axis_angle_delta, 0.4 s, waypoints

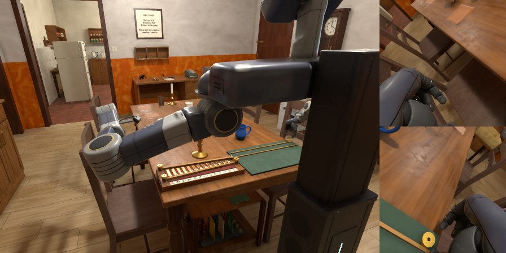R 568 -551 818, -1 0 -100, 100 -1 -1, 21, tips 14 22 124, 15 71 126, 7 44 74, -10 40 66, -22 39 59. L 499 469 932, 0 -1 -100, -99 15 0, 18, tips 15 -24 124, 15 -70 125, 6 -43 74, -10 -40 66, -21 -39 60. Base. Camera -413 464 1375, 88 -30 -36, -33 -94 -1

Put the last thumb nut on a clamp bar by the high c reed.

right position: 0.4 0.4 -2.5; rotation: -0.01 -0.07 1.00 5.3; gripper: 2.1; thumb: 0.1 0.1 0.0; index: 0.0 -0.1 0.0; middle: 0.0 -0.1 0.0; ring: 0.0 0.0 0.0; little: 0.0 0.0 0.0
left position: 0.0 0.0 0.0; thumb: 0.0 0.0 0.0; index: 0.0 0.0 0.0; middle: 0.0 0.0 0.0; ring: 0.0 0.0 0.0; little: 0.0 0.0 0.0
base: 0.0 0.0 0.0
